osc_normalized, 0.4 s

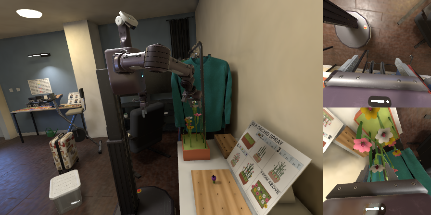R 468 -57 357, 27 49 -83, -85 53 4, 47. L 46 365 209, 0 0 -100, 0 100 0, 110. Base. Camera 310 -1071 614, -7 97 -24, 99 4 -10

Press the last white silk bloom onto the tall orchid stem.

[0.005, 0.000, -0.013, 0.000, 0.000, 0.000, 0.33, 0.000, 0.000, 0.000, 0.000, 0.000, 0.000, -1.00, 0.000, 0.000, 0.000]
